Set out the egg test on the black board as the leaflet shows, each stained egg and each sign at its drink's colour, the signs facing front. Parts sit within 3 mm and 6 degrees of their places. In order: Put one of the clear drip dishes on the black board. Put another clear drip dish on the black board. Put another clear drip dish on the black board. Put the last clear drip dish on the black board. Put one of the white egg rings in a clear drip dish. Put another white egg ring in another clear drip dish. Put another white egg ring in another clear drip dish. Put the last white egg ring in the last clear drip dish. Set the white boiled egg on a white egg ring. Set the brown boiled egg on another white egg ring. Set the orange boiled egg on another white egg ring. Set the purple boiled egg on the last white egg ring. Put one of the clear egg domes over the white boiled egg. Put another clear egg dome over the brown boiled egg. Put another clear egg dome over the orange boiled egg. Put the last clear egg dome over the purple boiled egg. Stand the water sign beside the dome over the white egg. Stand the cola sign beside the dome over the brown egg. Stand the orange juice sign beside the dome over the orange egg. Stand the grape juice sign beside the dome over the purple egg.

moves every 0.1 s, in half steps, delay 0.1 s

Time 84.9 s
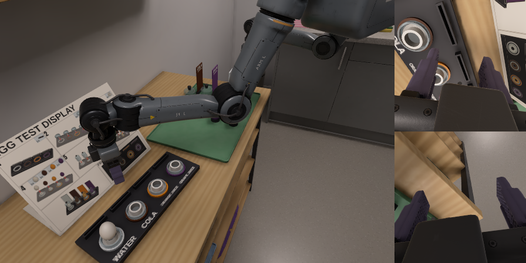C539 R560650572500600500581500559094e627599511 L433642381500600500452500588057e520599406

L553508593501520499500e561522540
L559508587501520499500
L562508584501520499500
L566508582501518499500
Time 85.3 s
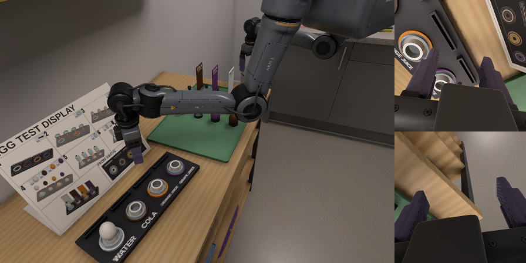C539 R560650572500600500581500559094e627599511 L445643402500600499466501594057e534603413

L570508581500516500500
L573508578500514500500
L574508576501514499500
L575506575503514500500
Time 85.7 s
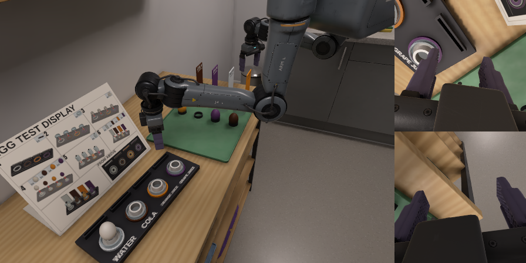C539 R560650572500600500581500559094e627599511 L460645420500600499478501598057e550605416

L578506572503512500500
L581508569500512500500
L579508567500512500500
L581508566501510499500
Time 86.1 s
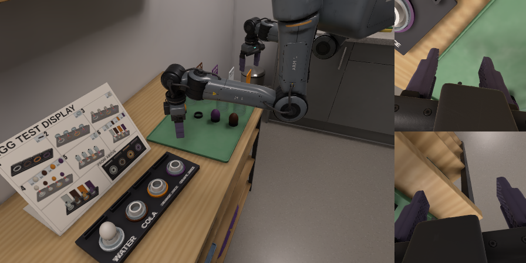C539 R560650572500600500581500559094e627599511 L478646436499600500488500599057e565604413

L583508566501508499500
L585508564501506499500
L585506562500506500500
L583506563500506500500
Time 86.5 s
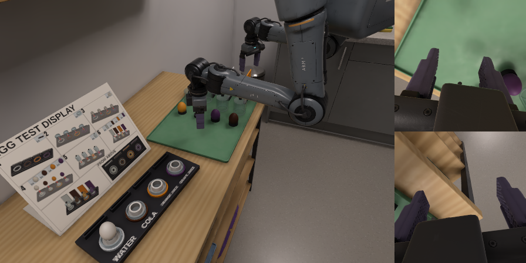C539 R560650572500600500581500559094e627599511 L497648450500600500495500600057e574602404

L585508562
L583508560
L582506556
L573506548
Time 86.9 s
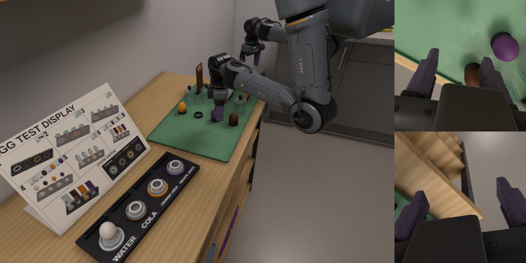C539 R560650572500600500581500559094e627599511 L513649462499600500497500600057e571600392

L558506537
L539504525
L523502516
L512502508
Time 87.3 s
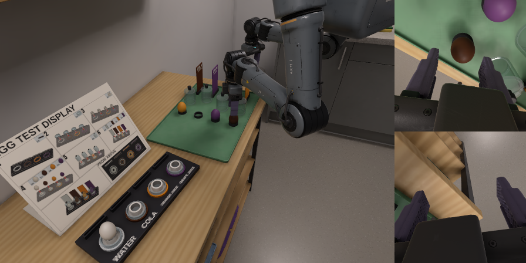C539 R560650572500600500581500559094e627599511 L529650472499600500497500600057e564600388

hold
hold
L497510500
L497522500
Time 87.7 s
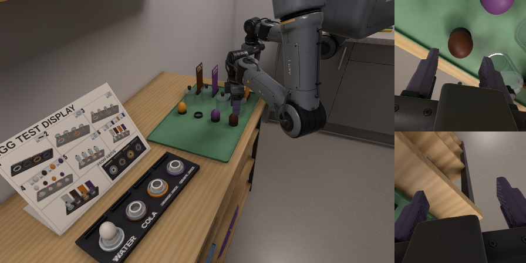C539 R560650572500600500581500559094e627599511 L531650473500600500497500600057e563600389

L497536500
L497548500
L497550500
L499542499
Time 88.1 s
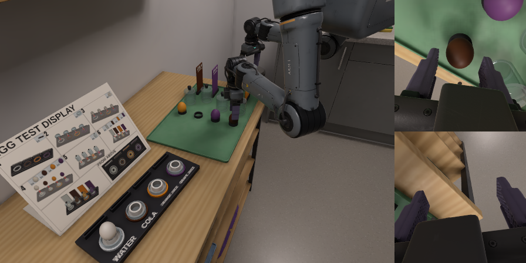C539 R560650572500600500581500559094e627599511 L530658473500600500497500600057e563600389

L500526500
L500514500500500500480
L500508500
L500504500
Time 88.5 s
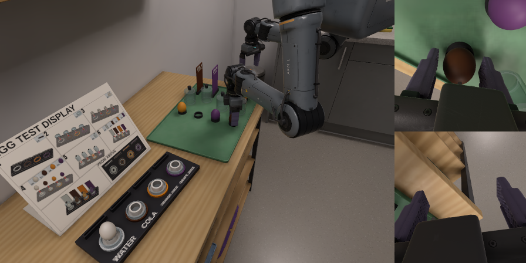C539 R560650572500600500581500559094e627599511 L530664473500600500497500600057e562600389

hold
hold
hold
L500488500
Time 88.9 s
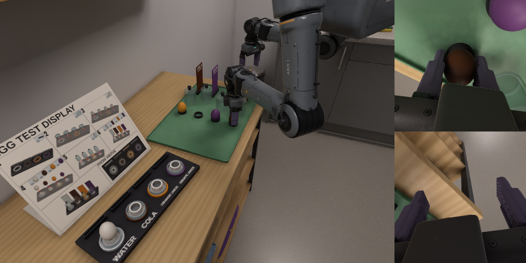C539 R560650572500600500581500559094e627599511 L530665473500600500497500600041e562600389

L499476499
L491464495
L481458488
L459460473
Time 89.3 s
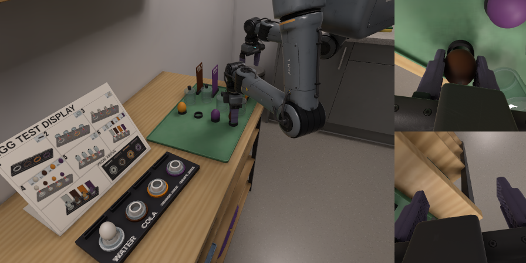C539 R560650572500600500581500559094e627599511 L529660473500600500497500600041e563600389

L436468457
L421476447500496500500
L417482443500492500500
L415488438499490501500
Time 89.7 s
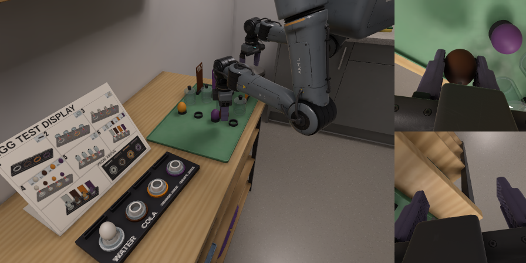C539 R560650572500600500581500559094e627599511 L519654466500600500497500600041e572600393

L415490436499488501500
L414490434499486501500
L417492434499484501500
L419492431499484501500
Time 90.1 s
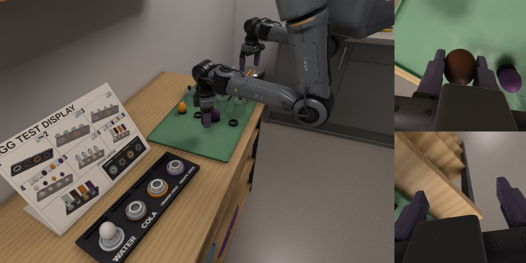C539 R560650572500600500581500559094e627599511 L498651450501600501487500599041e575601403

L419492428499482501500
L421494427499480501500e455512537
L422494425499480501500e447510530
L426494424500478500500e441510517
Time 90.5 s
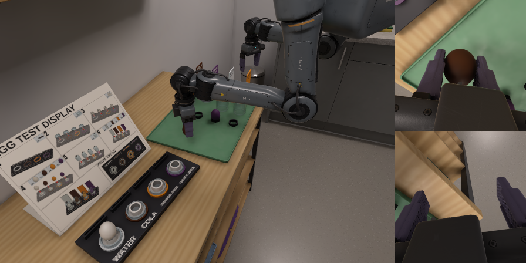C539 R560650572500600500581500559094e627599510 L481649435500600500474500597041e568604413

L429492418499476501500e438508505
L433492416499476501500
L437492415499476501500
L441492413499474501500
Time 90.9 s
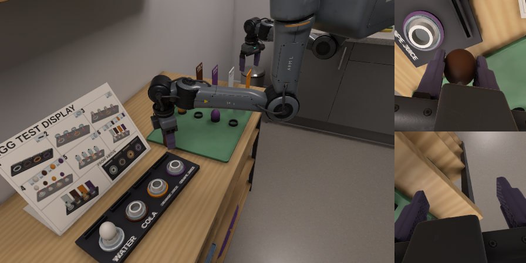C539 R560650572500600500581500559094e627599511 L465648417500600500458500591041e555605416

L445492409500474500500
L451494406500476500500
L458496404499478501500
L466498401497480500500
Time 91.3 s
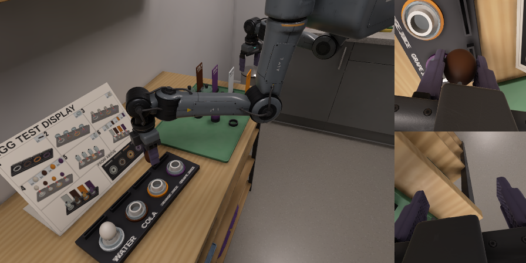C539 R560650572500600500581500559094e627599511 L453647397500600501441499581041e541605413

L473502399499480499500
L479506399500484500500
L486510406499492501500
L495518422499496501500
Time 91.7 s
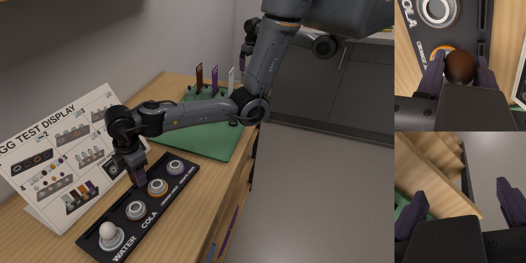C539 R560650572500600500581500559094e627599511 L447647378501600501431500572041e530602407

L500524443
L502524469
L501518484
L501510496
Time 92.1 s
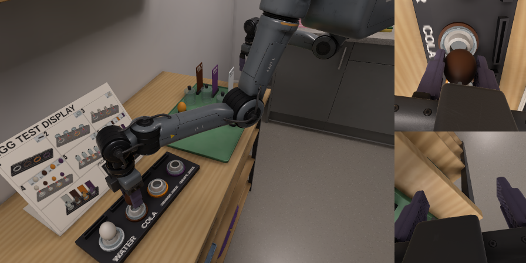C539 R560650572500600500581500559094e627599511 L446652362500600501429500570041e526601403

hold
hold
L500500500
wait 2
L500504500
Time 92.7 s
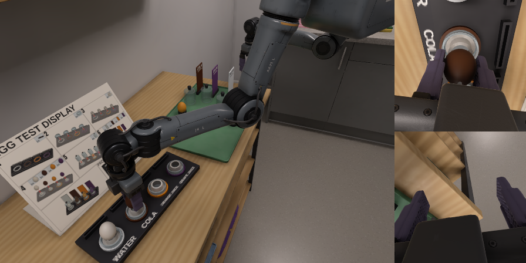C539 R560650572500600500581500559094e627599511 L446653362500600500429500570041e527601403

L500508500
L500514500
L500516500
L500512500
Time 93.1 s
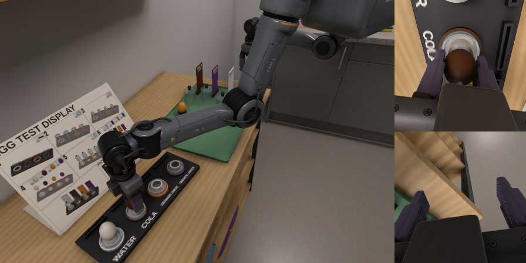C539 R560650572500600500581500559094e627599511 L446655362500600500429500570041e526601403

L500508500500500500512
L500504500
hold
hold
